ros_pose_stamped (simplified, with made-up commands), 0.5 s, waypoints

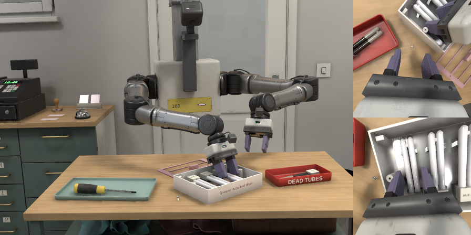R 703 26 35, 44 23 -87, 47 -88 0, 41. L 630 145 96, 51 -31 -80, -52 -85 -1, 49. Base. Camera 2008 -307 496, -97 12 -19, 13 99 -3
right_pose: {position: {x: 0.7035, y: 0.0264, z: 0.0352}, orientation: {x: -0.938, y: -0.234, z: -0.250, w: 0.062}}
right_gripper: {position: 0.0408}
left_pose: {position: {x: 0.6302, y: 0.1448, z: 0.0955}, orientation: {x: 0.913, y: -0.260, z: 0.304, w: 0.082}}
left_gripper: {position: 0.0487}
base: {forward: 0.0000, left: 0.0000, turn_left: 0.000}

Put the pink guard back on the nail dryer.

right_pose: {position: {x: 0.7030, y: 0.0187, z: 0.0800}, orientation: {x: -0.939, y: -0.232, z: -0.246, w: 0.061}}
left_pose: {position: {x: 0.6176, y: 0.1126, z: 0.0962}, orientation: {x: 0.931, y: -0.185, z: 0.309, w: 0.057}}
